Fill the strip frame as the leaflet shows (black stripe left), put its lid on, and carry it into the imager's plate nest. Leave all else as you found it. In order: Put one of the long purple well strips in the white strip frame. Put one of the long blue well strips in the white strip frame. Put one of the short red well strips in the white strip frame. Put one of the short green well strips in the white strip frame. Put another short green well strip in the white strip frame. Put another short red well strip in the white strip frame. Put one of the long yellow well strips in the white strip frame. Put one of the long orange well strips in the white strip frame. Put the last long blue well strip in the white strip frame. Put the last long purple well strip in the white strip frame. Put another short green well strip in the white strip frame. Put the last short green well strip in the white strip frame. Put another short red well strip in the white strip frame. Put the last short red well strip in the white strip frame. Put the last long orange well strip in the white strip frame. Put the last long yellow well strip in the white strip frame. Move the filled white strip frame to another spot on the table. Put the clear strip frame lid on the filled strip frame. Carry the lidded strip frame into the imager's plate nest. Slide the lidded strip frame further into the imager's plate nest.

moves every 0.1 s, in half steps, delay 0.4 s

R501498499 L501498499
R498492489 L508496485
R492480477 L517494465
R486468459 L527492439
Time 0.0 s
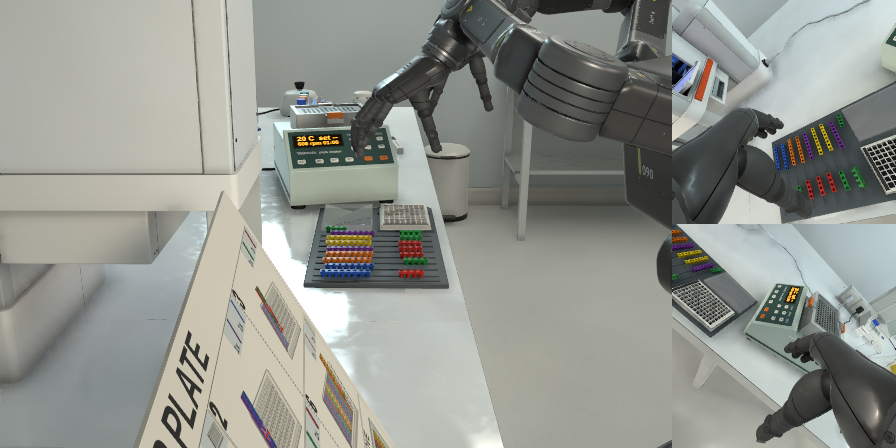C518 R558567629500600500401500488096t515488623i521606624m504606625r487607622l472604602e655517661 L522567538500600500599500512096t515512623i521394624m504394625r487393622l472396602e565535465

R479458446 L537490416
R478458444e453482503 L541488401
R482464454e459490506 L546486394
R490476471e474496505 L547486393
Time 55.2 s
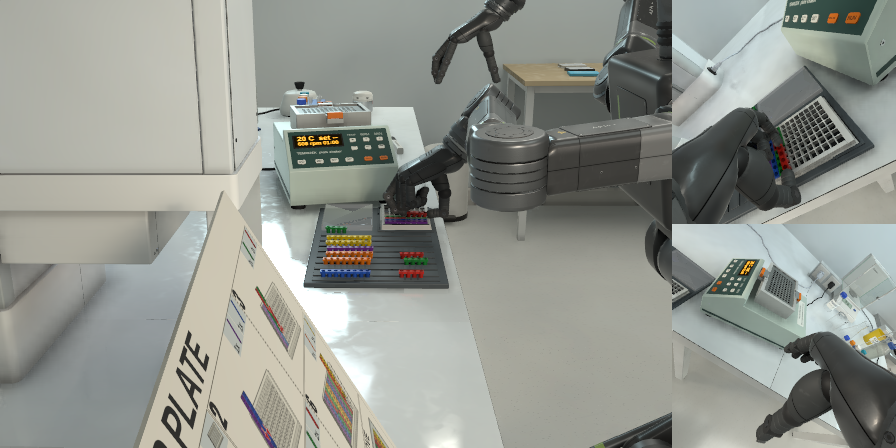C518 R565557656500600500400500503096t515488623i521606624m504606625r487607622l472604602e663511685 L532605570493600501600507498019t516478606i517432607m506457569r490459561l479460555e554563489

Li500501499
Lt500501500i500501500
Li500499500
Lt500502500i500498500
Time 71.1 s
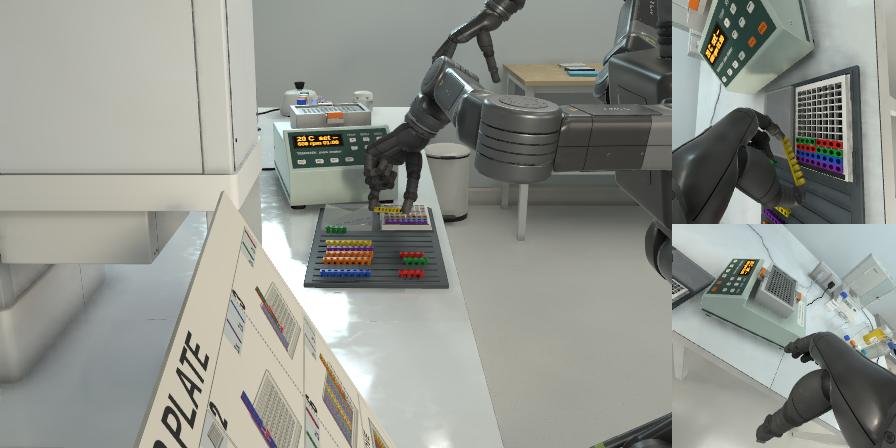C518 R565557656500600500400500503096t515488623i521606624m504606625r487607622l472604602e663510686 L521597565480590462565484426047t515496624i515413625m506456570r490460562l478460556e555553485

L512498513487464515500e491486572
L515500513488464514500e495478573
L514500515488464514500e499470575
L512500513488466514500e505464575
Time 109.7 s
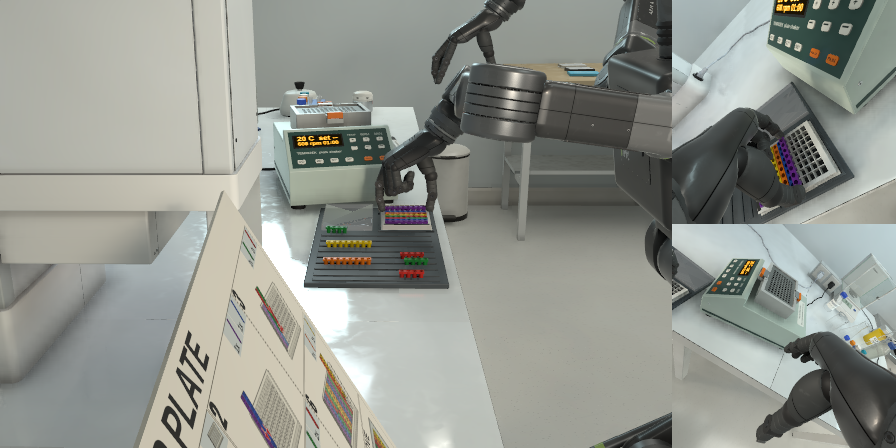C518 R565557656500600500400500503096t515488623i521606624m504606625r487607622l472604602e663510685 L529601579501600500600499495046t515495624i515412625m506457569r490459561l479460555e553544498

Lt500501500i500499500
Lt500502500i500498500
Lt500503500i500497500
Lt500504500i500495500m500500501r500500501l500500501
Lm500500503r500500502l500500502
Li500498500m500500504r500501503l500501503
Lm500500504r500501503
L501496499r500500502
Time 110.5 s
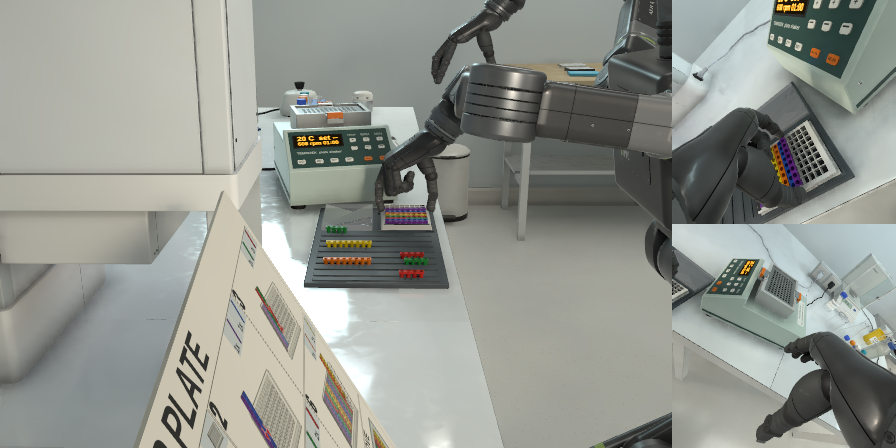C518 R565557656500600500400500503096t515488623i521606624m504606625r487607622l472604602e663510685 L529601579501600500600499495049t515497624i515409625m506457569r490459561l479460555e553544498

L500490500r500500502l500500501
L501484501l500500501
L501480501500500503500
L501484499e503484503
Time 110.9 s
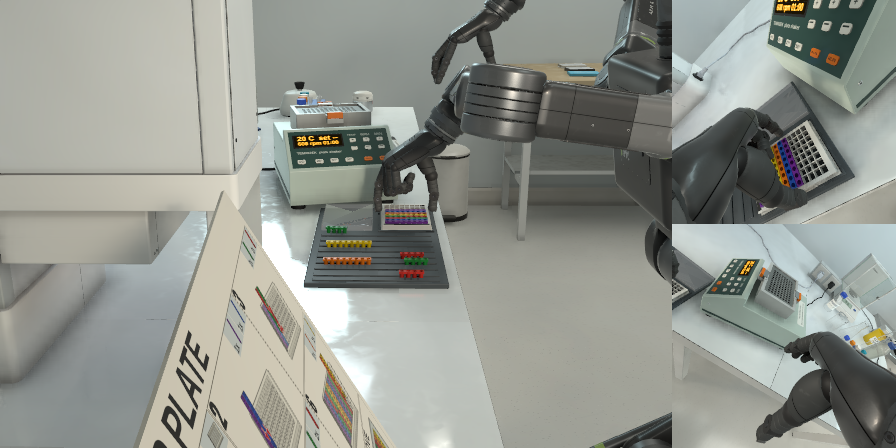C518 R565557656500600500400500503096t515488623i521606624m504606625r487607622l472604602e663510685 L529601579501600500600499495054t515500624i515406625m506457573r490460564l479461558e553544498

L501490499
hold
hold
hold
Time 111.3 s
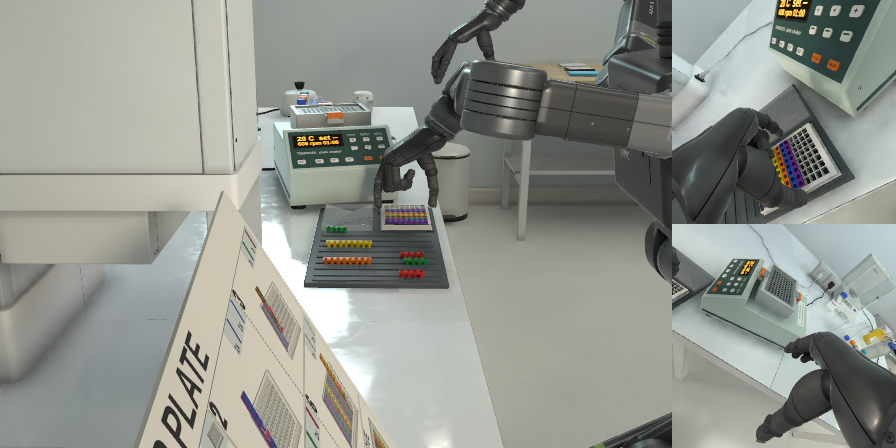C518 R565557656500600500400500503096t515488623i521606624m504606625r487607622l472604602e663510685 L529599579501600500600499496054t515500624i515406625m506457574r490460566l479461559e553543498

hold
Lt500503500i500497500
Lt500507500i500493500
Lt500510499i500490499
Lt500509499i500492499
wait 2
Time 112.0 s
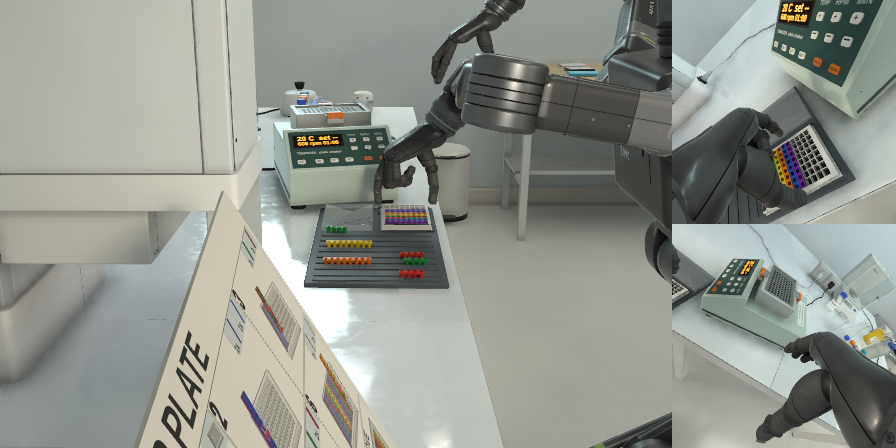C518 R565557656500600500400500503096t515488623i521606624m504606625r487607622l472604602e663510685 L529598579500600500600500495055t515501624i515405625m506457574r490460566l479461559e553541499

Lt501501500i500499500
hold
hold
hold
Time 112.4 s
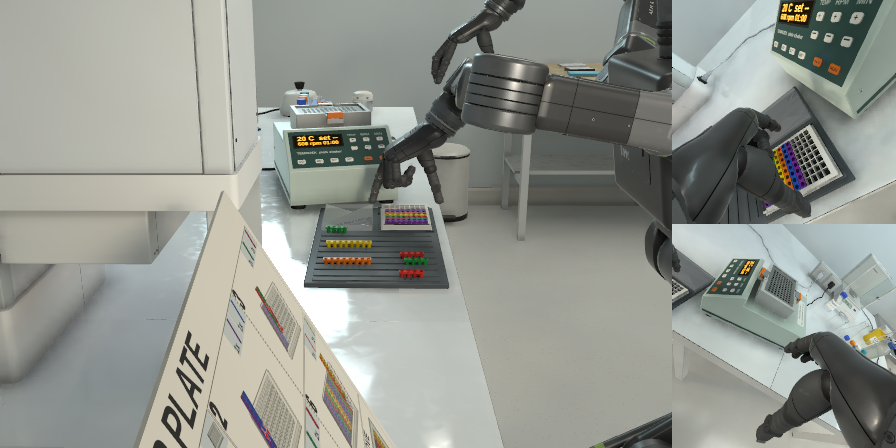C518 R565557656500600500400500503096t515488623i521606624m504606625r487607622l472604602e663510685 L529598579500600500600500495071t514512623i515395624m506457574r490460566l479461559e553541499

L483496485500502500500t500494502i500505502
L461496470500504500500t500488502i500511502
L436498453500508500500t500487501i500511501
L423498444500512500500t500489499i500512498
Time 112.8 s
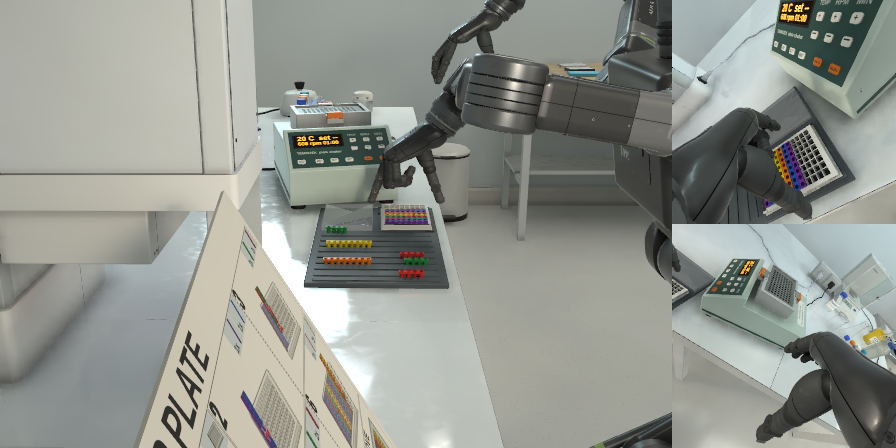C518 R565557656500600500400500503096t515488623i521606624m504606625r487607622l472604602e663510685 L529598579500600500600500495073t515513623i515394624m506457574r490460566l479461559e553541499

L411498438501512501500t500492496i500511491
L407498436501512501500t500492491i501513484e513512452
L413504439501512501500t500488484i501511485e511510462
L425510447500510500500t500491486i500503493
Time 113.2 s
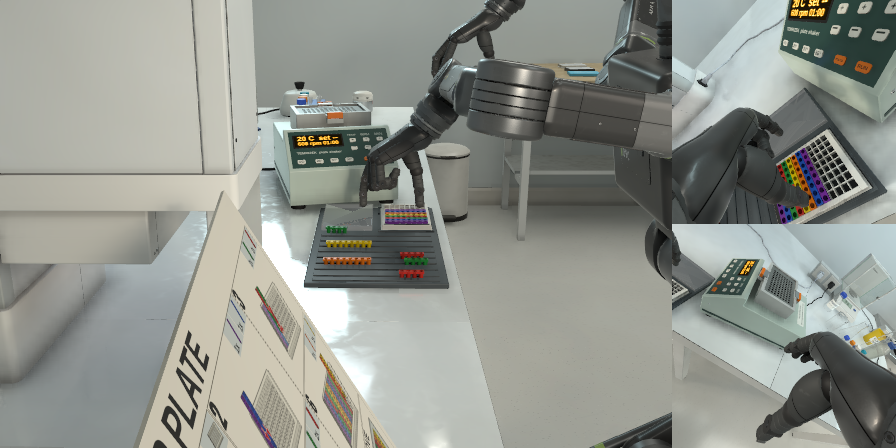C518 R565557656500600500400500503096t515488623i521606624m504606625r487607622l472604602e663510685 L520598574500600500600500492054t515500625i515406625m506457574r490460566l479461559e554542494

L453526465500508500500t500496492i500503497
L478536482t500500499i500500499
L496528496t500496501i501505498m500500499r500500498l500500499
L501510499t500498498i500500499m500500501r499500500l501500500
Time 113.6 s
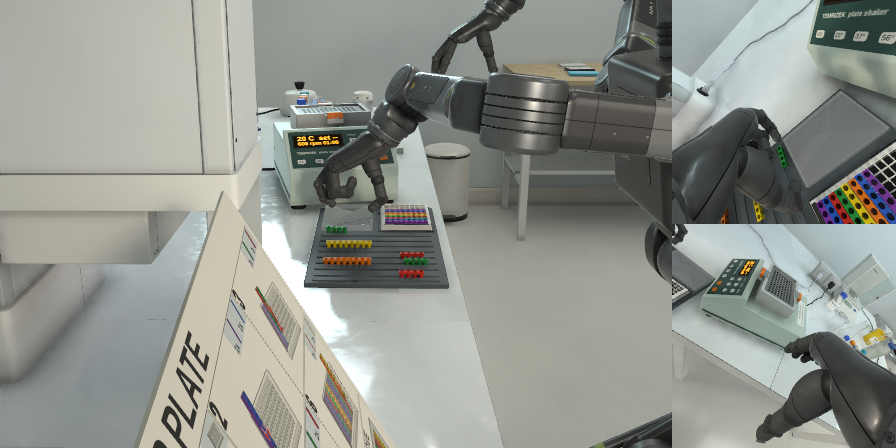C518 R565557656500600500400500503096t515488623i521606624m504606625r487607622l472604602e663511685 L503599562500600500599500483033t516487613i516422609m506457574r490460566l479461559e556545484

Lt501494497i501504498m500500499r500500499l500500499
Lt500501498i500499500m500500501r500500501l500500501
Lt500501500
L501506499t500502500
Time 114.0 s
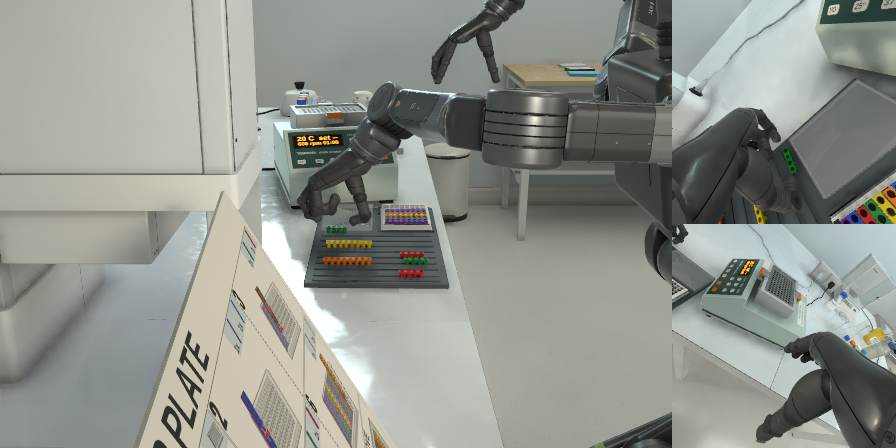C518 R565557656500600500400500503096t515488623i521606624m504606625r487607622l472604602e663511686 L498604559501600500598499481028t516483609i516424608m506457573r490460565l479461559e557549482

L503522497
L503528497
hold
hold
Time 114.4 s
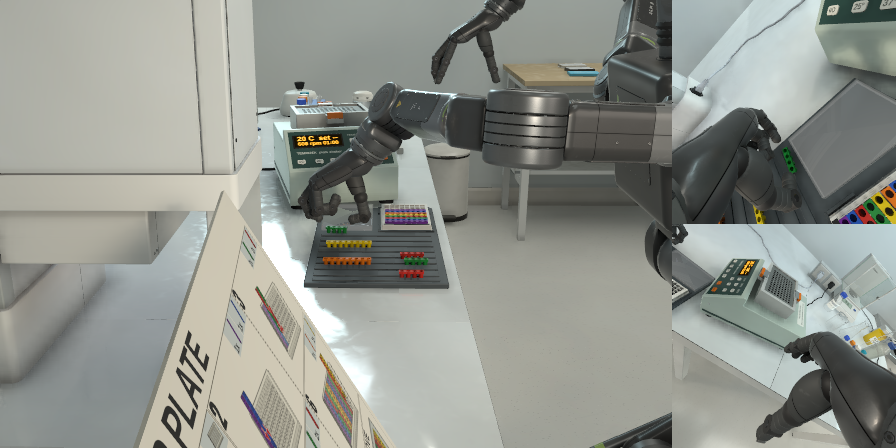C518 R565557656500600500400500503096t515488623i521606624m504606625r487607622l472604602e663511685 L498604559500600500598500481027t516482607i516424607m506457574r490460566l478461560e557549482

hold
Lt500497500i500503500
Lt500495500i500505500
hold
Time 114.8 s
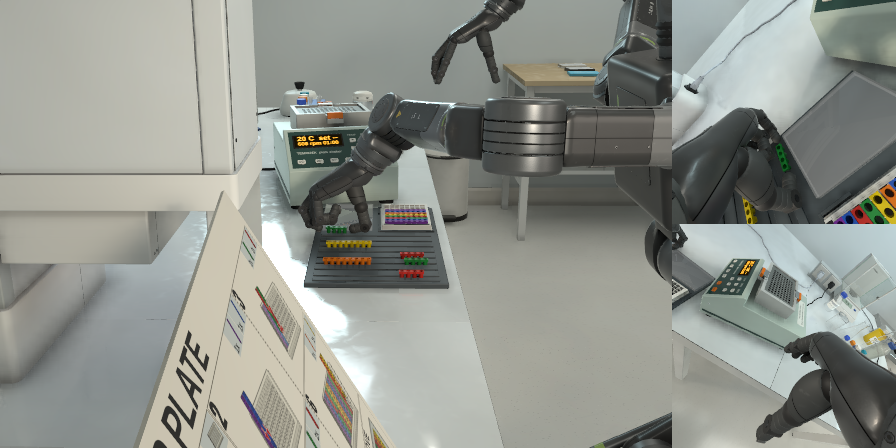C518 R565557656500600500400500503096t515488623i521606624m504606625r487607622l472604602e663511685 L498608559500600500598500481028t516483606i516424607m506457574r490460566l478461560e556551482

Li501505500
Lt501498500i501505500
Lt501500500i500502500
Lt500501499m500500499r500500499l501500499
Lt499500499m500500497r500500497l501500497
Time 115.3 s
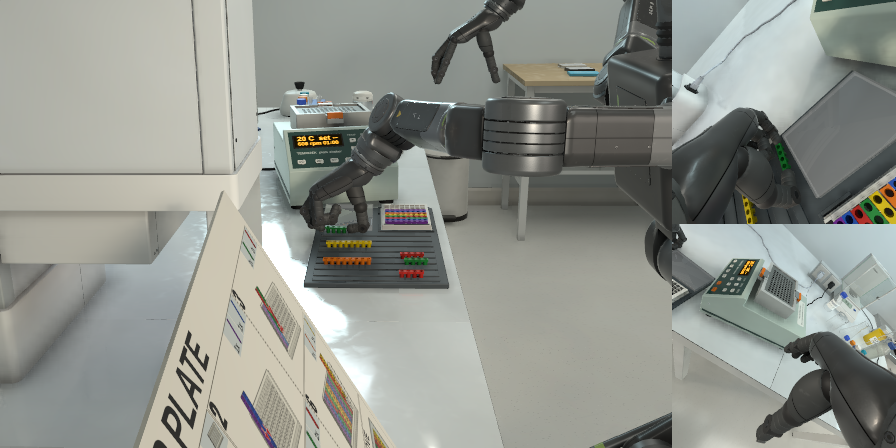C518 R565557656500600500400500503096t515488623i521606624m504606625r487607622l472604602e663511685 L498608559500600500598500481021t516478606i517429607m506457574r490460566l478461560e556551482

L503496497t499497499i500503499
L501484499t500497500m500500497r500500497
L504472502501498501500m500500497r500499498l500499498
L518464513501496501500r500499498
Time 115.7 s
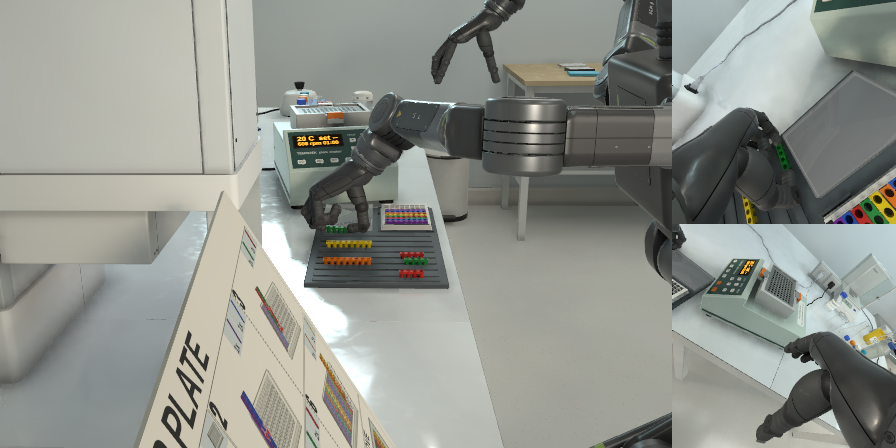C518 R565557656500600500400500503096t515488623i521606624m504606625r487607622l472604602e663511685 L498608559500600500598500481021t517479606i517430608m506457574r490460566l479461559e556551482

L537466528500494500500m500500498e497474517
L558476547500492500500l500500499e492474532
L573488560500488500500r500500499e487480548
L583496570500486500500e484488559
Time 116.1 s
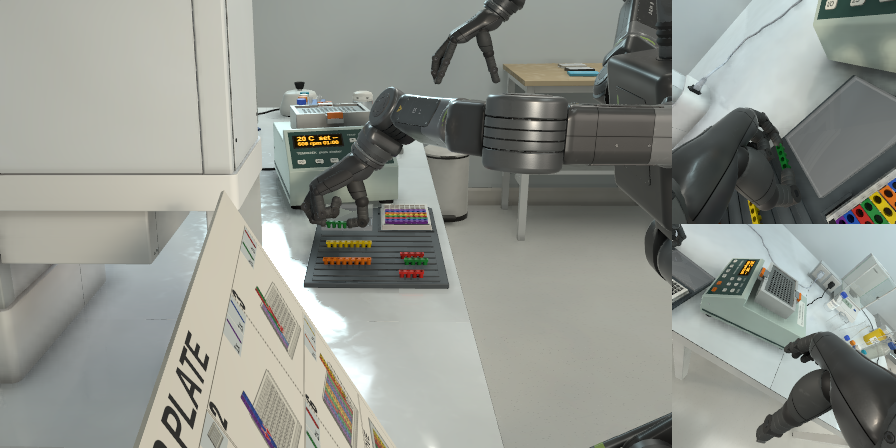C518 R565557656500600500400500503096t515488623i521606624m504606625r487607622l472604602e663511685 L499605559500600500598500482019t517478606i517431608m506457570r490459562l479460556e557550482

L581500569499486499500e484490565
L573502560499490499500e487492562
L557502546500492500500
L537508528
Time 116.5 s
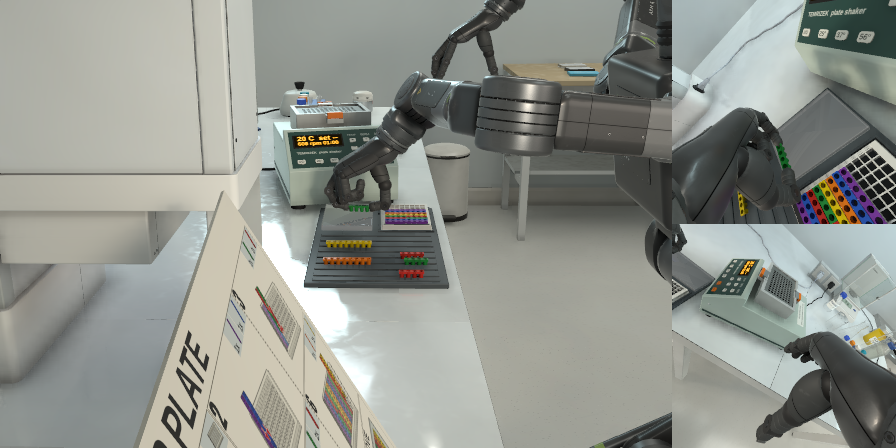C518 R565557656500600500400500503096t515488623i521606624m504606625r487607622l472604602e663510685 L510601569500600500599500488019t517477607i517431608m506457569r490459561l479460555e555546487

L519512512
L508510503
L501504499
hold
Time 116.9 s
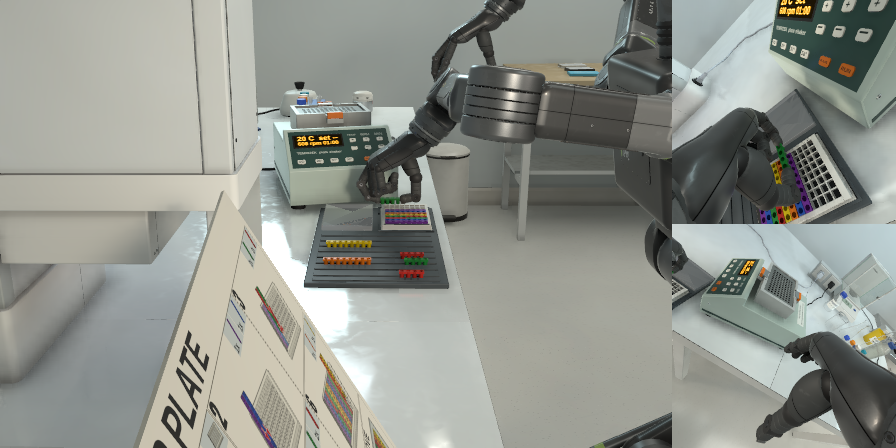C518 R565557657500600500400500503096t515488623i521606624m504606625r487607622l472604602e663510685 L523602580500600500600500495019t517477607i517431608m506457569r490459561l479460555e553544498

hold
hold
L500500497
L500504497
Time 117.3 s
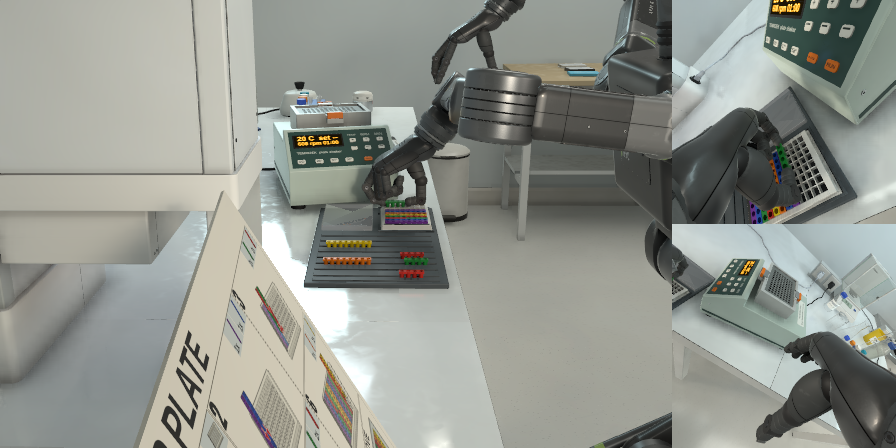C518 R565557656500600500400500503096t515488623i521606624m504606625r487607622l472604602e662510685 L524604581500600500600500495019t517477607i517431608m506457569r490459561l479460555e552545501

L500508497
L501508499
L501504499
L501504499
hold
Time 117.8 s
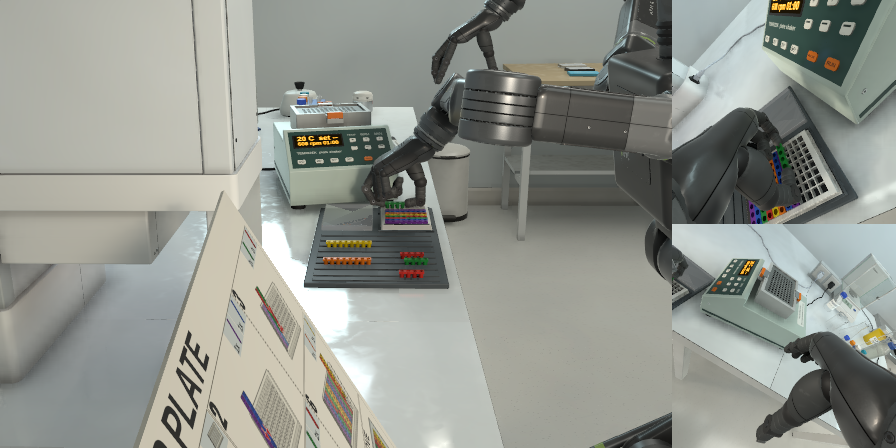C518 R565557656500600500400500503096t515488623i521606624m504606625r487607622l472604602e663510685 L524605581500600500600500495019t517477607i517431608m506457569r490459561l479460555e552546500

hold
L500498497
hold
hold
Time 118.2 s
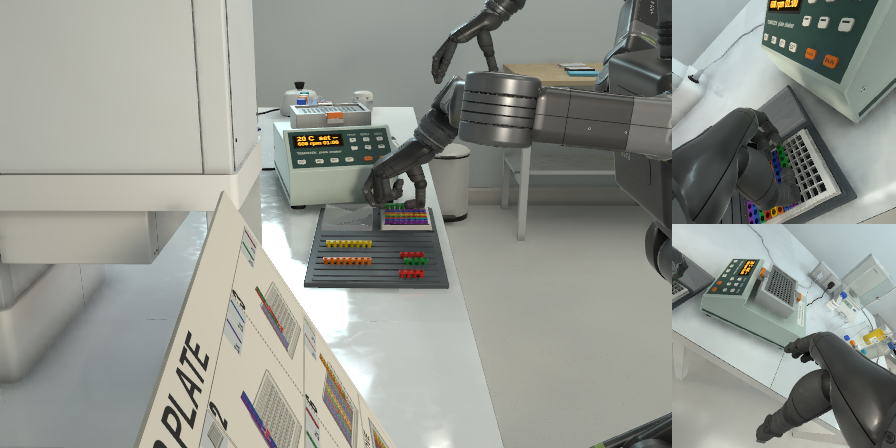C518 R565557656500600500400500503096t515488623i521606624m504606625r487607622l472604602e663510685 L524605581500600500600500495018t517477606i517430608m506457569r490459561l479460555e552546500

hold
Lt499500500
Li500502500
Lt500501500i500499500
L501500499
Lt500502500i500498500
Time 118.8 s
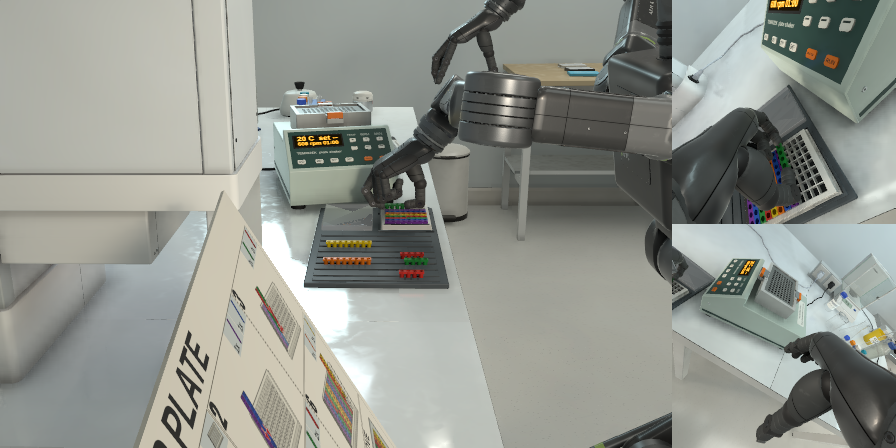C518 R565557656500600500400500503096t515488623i521606624m504606625r487607622l472604602e662510685 L524605581500600500600500495019t517477606i517430608m506457569r490459561l479460555e552546500

Lt500503500i500498500
Lt500505500i500496499
Lt498506501i499495500m500500503r500500502l500500502
Lt498505501m500500504r500501503l500501503
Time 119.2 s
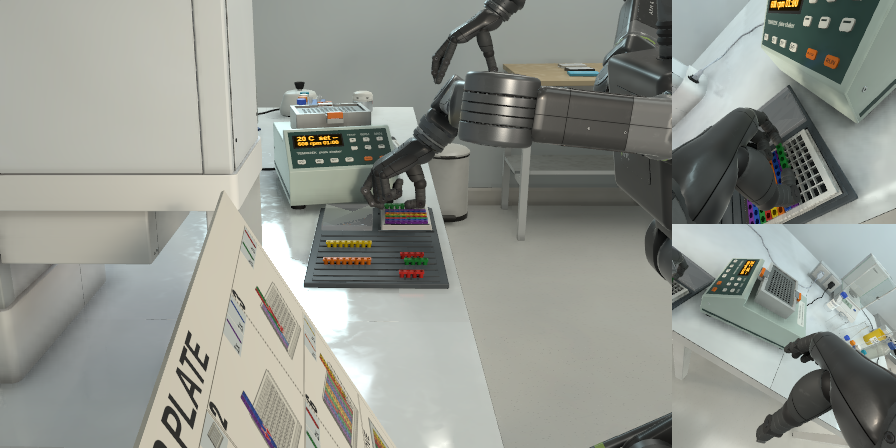C518 R565557656500600500400500503096t515488623i521606624m504606625r487607622l472604602e663510685 L524605581500600500600500495020t516478606i517429608m506457569r490459561l479460555e552546500

Lt499505501m500500504r500500504l500501504
Lm500500503
L501498499t501503500r500500502
L503492500
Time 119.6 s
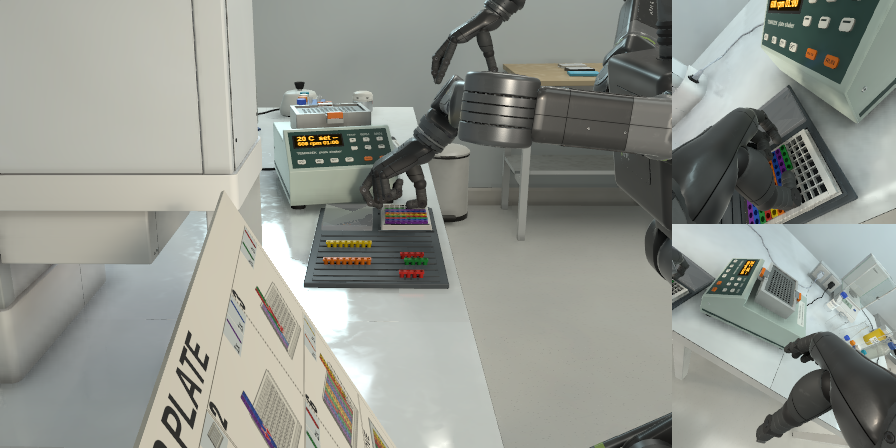C518 R565557656500600500400500503096t515488623i521606624m504606625r487607622l472604602e663510685 L524605581500600500600500495025t516481606i517425607m506457569r491459561l479460555e552546500

L503486489
L502482470t501499500
L503484439t501498499
L506492412t500498499
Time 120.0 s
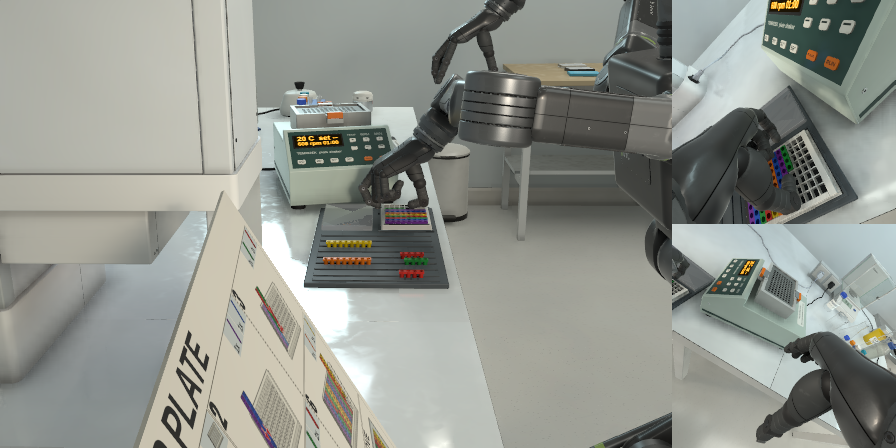C518 R565557656500600500400500503096t515488623i521606624m504606625r487607622l472604602e662510685 L524605581500600500600500495029t515484607i516423608m506457574r491460565l478461559e552546500

L508496394e530498403
L508500388e540496394
L508498386e549500394
L506498384500498500500e557504394
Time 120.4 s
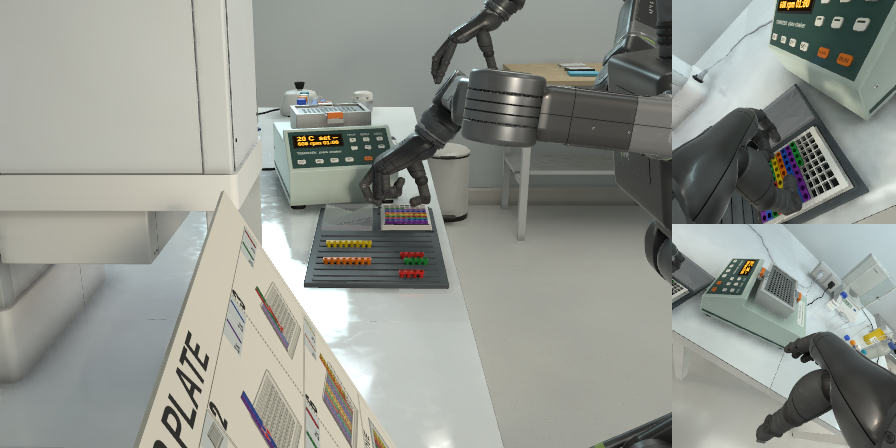C518 R565557657500600500400500503096t515488623i521606624m504606625r487607622l472604602e663510685 L524603576500600500600500495029t516484607i516423608m506457574r491460566l478461559e553545495

L508500383e565508397
L508500383e575506399
L508500388
L507500397
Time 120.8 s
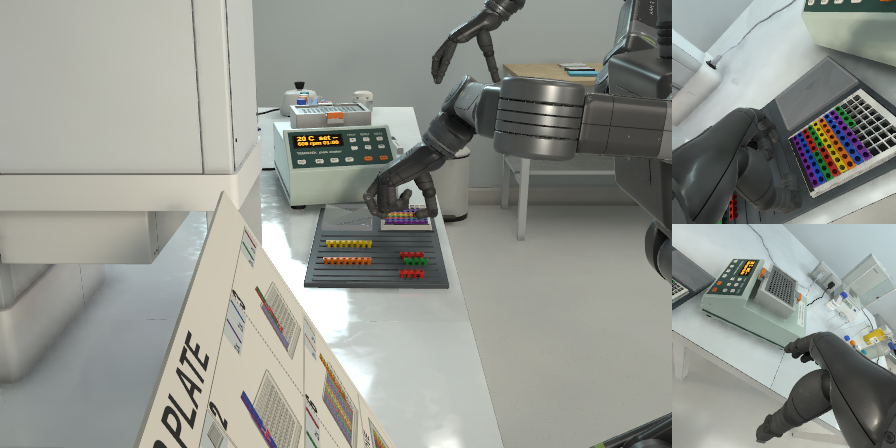C518 R565557656500600500400500503096t515488623i521606624m504606625r487607622l472604602e663510685 L525602555500600500600500495028t516483606i516423608m506457574r491460566l478461559e561545475

L505504418
L505510441
L502508468
L500504486
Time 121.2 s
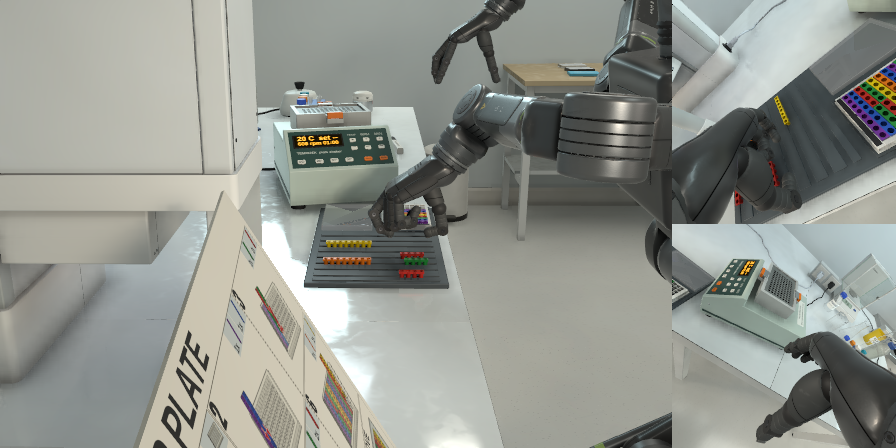C518 R565557656500600500400500503096t515488623i521606624m504606625r487607622l472604602e663510686 L527603533500600500600500496028t516483606i516423608m506457574r491460566l478461559e575547455

hold
hold
hold
hold
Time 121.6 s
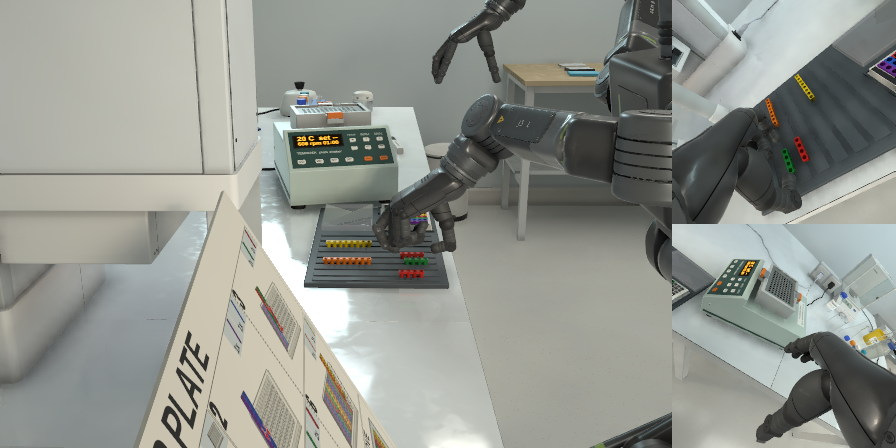C518 R565557656500600500400500503096t515488623i521606624m504606625r487607622l472604602e663510686 L528604521500600500600500496028t516483606i516423608m506457574r491460566l478461559e585550446

L500500500
L499500501
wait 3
L503504500
L506512500
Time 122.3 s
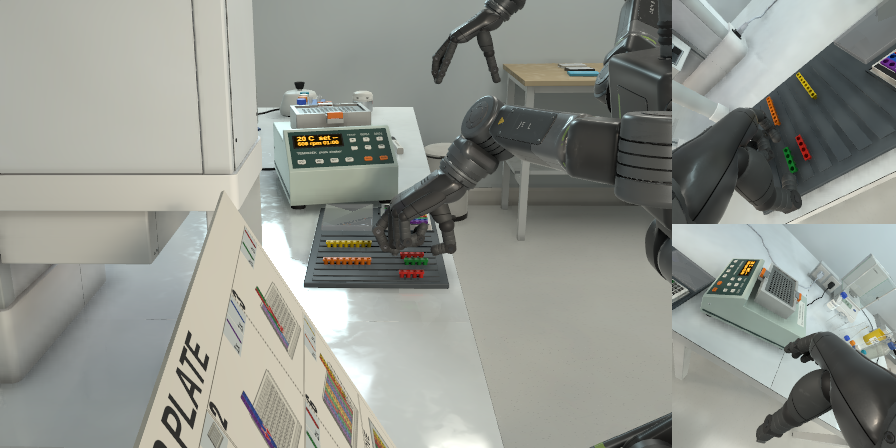C518 R565557656500600500400500503096t515488623i521606624m504606625r487607622l472604602e663510686 L528604520500600500600500496028t516483606i516423608m506457574r491460566l478461559e585550446

L504520499
L501520499
L500514500
hold
hold
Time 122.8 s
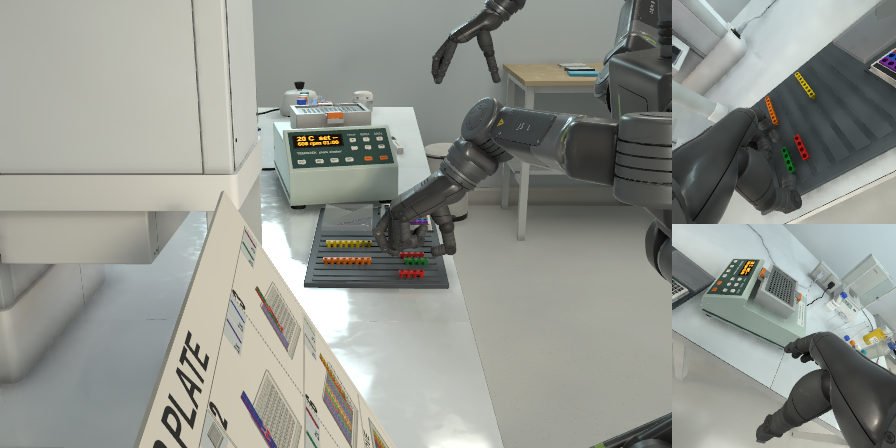C518 R565557656500600500400500503096t515488623i521606624m504606625r487607622l472604602e663510686 L528605520500600500600500496028t516483606i516423608m506457574r491460566l478461559e585550446

hold
Lt501495500i501506500
Lt501491500i501508500
Lt500497500i500503499m500500499r499500499
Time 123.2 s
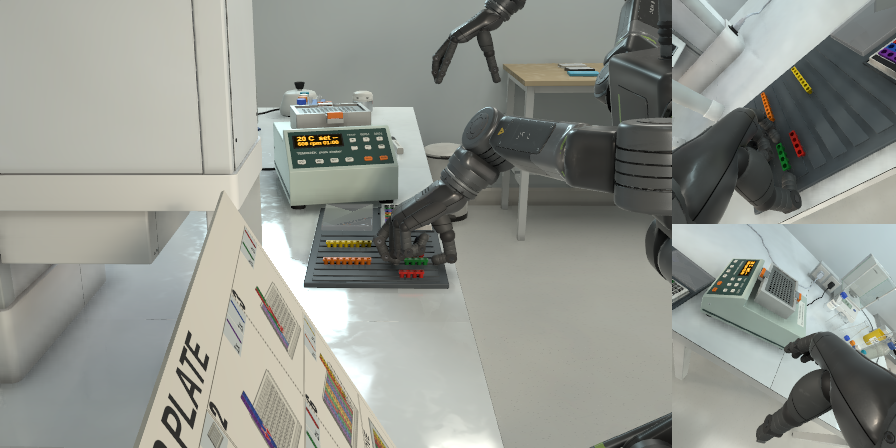C518 R565557656500600500400500503096t515488623i521606624m504606625r487607622l472604602e663510686 L528608520500600500600500496028t516483606i516423608m506457574r491460566l478461559e584552446

Lt500498499i500501499m500500497r499500498l501500498
L500492500i500500499r500500497
L500476500m500500497r500500497l501500497
L501464513t500499500i500502500m500500497r500499498
L505464537t501499500r500499498l500499498e472472526
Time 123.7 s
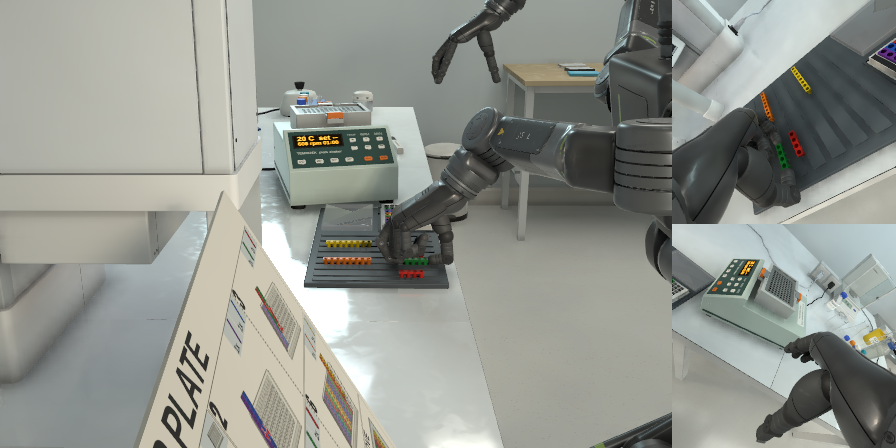C518 R565557656500600500400500503096t515488623i521606624m504606625r487607622l472604602e663510686 L528608520500600500600500496020t516477606i517429608m506457574r490460565l478461559e584552446

L506472568500500503500t501498500
L507484595i500502500
L509496612500500503500
L512500618501500504500t500498500e418488602
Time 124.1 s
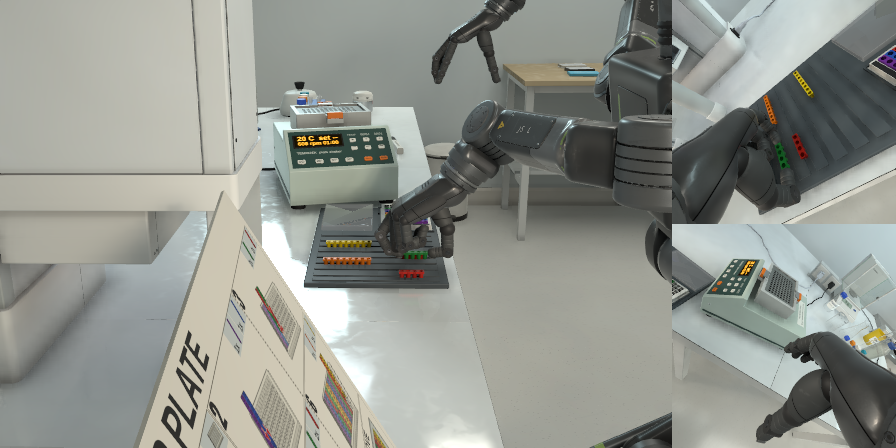C518 R565557656500600500400500503096t515488623i521606624m504606625r487607622l472604602e663510686 L528605521500600500600500496020t516477606i517428607m506457570r490460562l479461556e584550447

L511500616500500506500e425490607
L512498615500500506500e434488611
L512498618501500504500i501502499e441496618
L513498616501500504500e452494622
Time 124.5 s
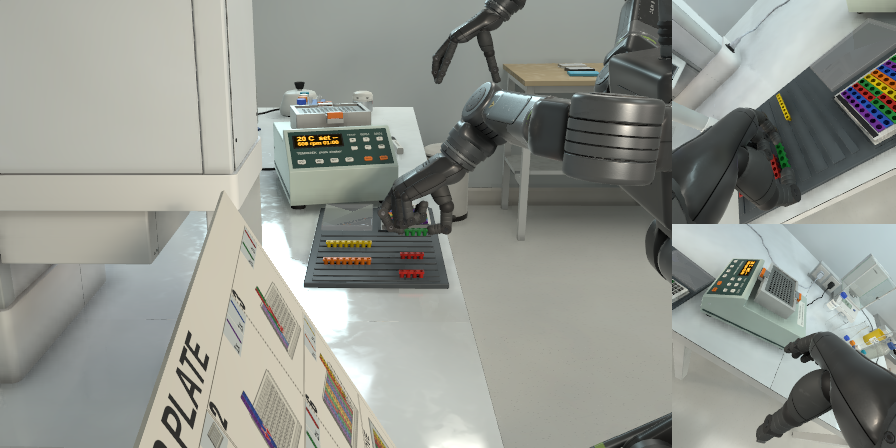C518 R565557656500600500400500503096t515488623i521606624m504606625r487607622l472604602e663510685 L529601538498600500600502496019t517477606i517429607m506457569r490459561l479460555e572546459

L512502606501500504500e463502612
L510500589e476498594
L508504564
L503508535
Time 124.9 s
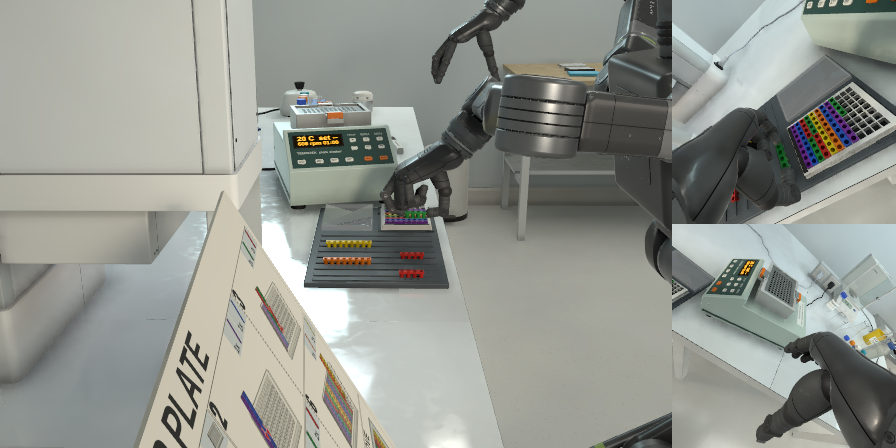C518 R565557656500600500400500503096t515488623i521606624m504606625r487607622l472604602e663510685 L531601560495600500600505496019t517477606i517429607m506457568r490459561l479460555e558544480

L502512514
hold
hold
hold
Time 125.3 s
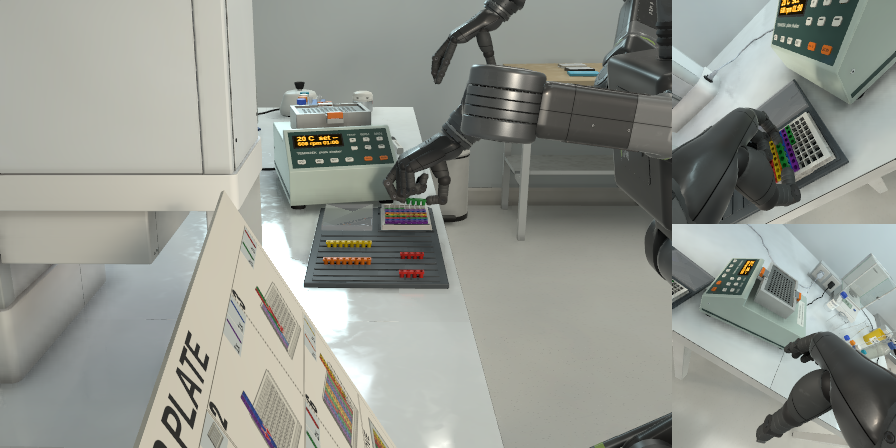C518 R565557657500600500400500503096t515488623i521606624m504606625r487607622l472604602e663510685 L533602579493600500600507496019t517477606i518429607m506457568r490459561l479460555e553544499

hold
hold
hold
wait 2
L502500496
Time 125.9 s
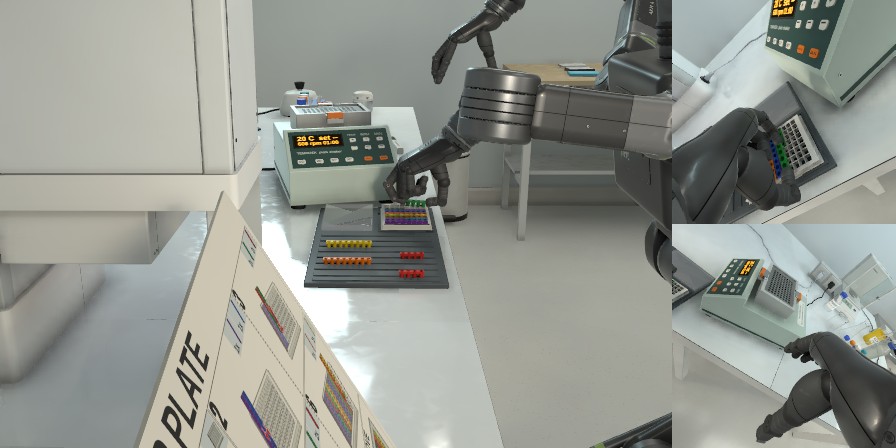C518 R565557656500600500400500503096t515488623i521606624m504606625r487607622l472604602e663510685 L533604581493600501600507496019t517477606i518429607m506457568r490459561l479460555e552545501

L502502496500498500500
L503506497
L501508499
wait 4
Lt500499500i500501500
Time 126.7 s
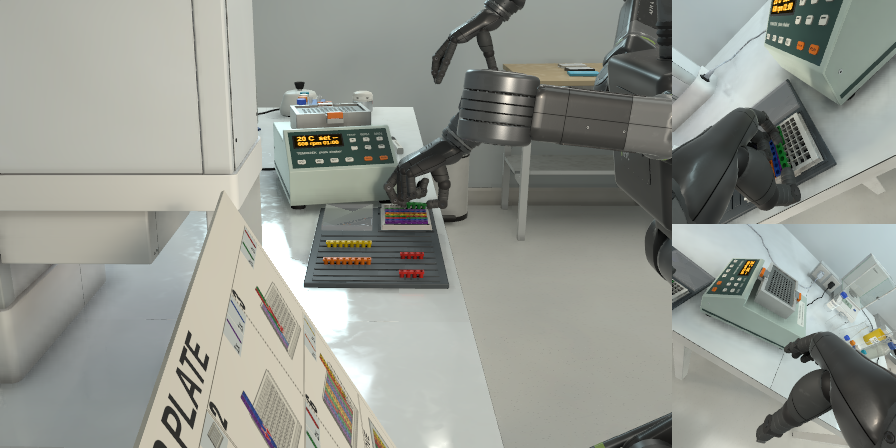C518 R565557656500600500400500503096t515488623i521606624m504606625r487607622l472604602e663510685 L533605581493600500600507497019t517477606i518429607m506457568r490459561l479460555e552546501

Lt500501500i500499500
Lt500502500i500498500
Lt500503500i500498500
Lt500503500i500497500
Lt499504500i499496500m500500502r500500502l500500501
Lm500500504l500500502
Lm500500504r500501503
Lt500501500m500500503r500500502l500500502
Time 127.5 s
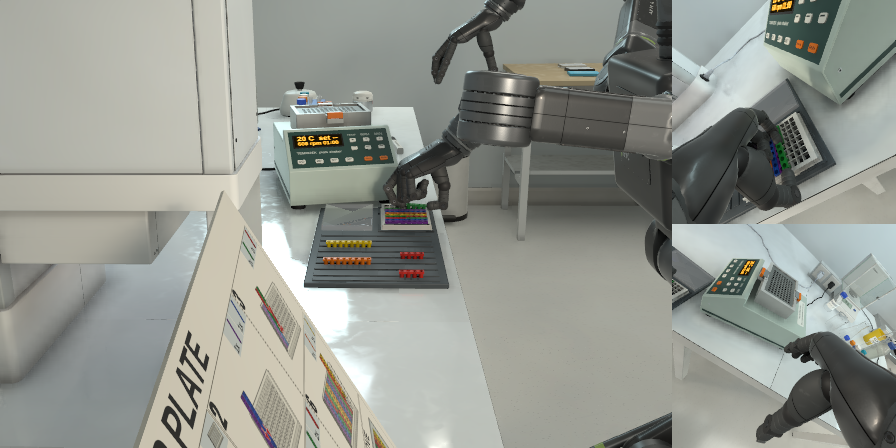C518 R565557656500600500400500503096t515488623i521606624m504606625r487607622l472604602e663510685 L533605581493600500600507497022t517479606i517428607m506457568r490459561l479460555e552546501

Lm500500502r500500502
L501492499r500500502
L501484499l500500501
L499480484
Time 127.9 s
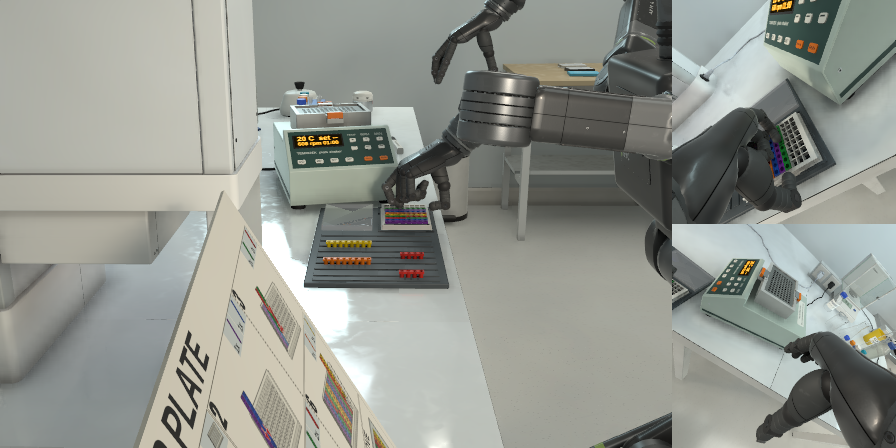C518 R565557656500600500400500503096t515488623i521606624m504606625r487607622l472604602e663510685 L533605581493600500600507497027t516482606i517424607m506457572r490459563l478460557e552546501

L497484465
L493490438500500497500l501501501
L491496418e521494417
L487498402500500497500e530496403
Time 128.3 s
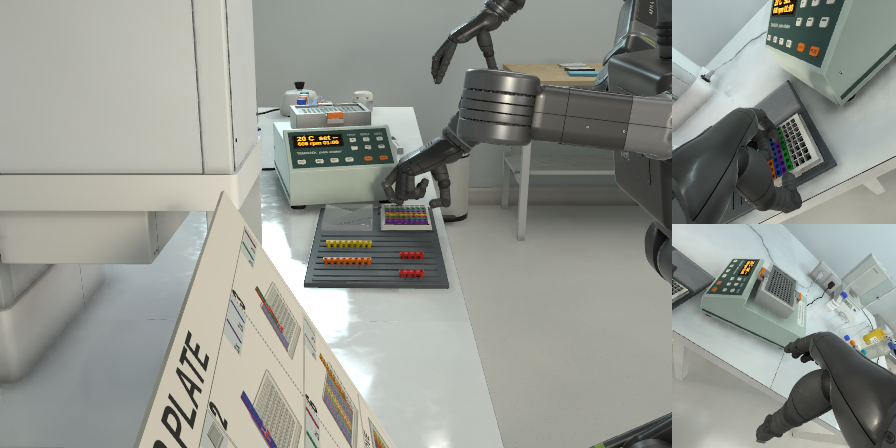C518 R565557656500600500400500503096t515488623i521606624m504606625r487607622l472604602e663510685 L533604581493600500600507497027t516483606i517424607m506457574r490460566l478460558e552546501

L488498399499500496500e537496399
L488498396499500496500
L488500396499502496500
L489502395500502494500
